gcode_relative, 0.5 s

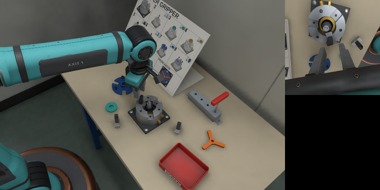R 561 0 144, 0 0 -100, -81 -58 0, 30. Camera 324 -507 840, 27 55 -79, 90 -44 0

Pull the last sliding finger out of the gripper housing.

G91 G1 X2.4 Y0.3 Z-6.5 A0.2 B0.1 C1.6 S29.6
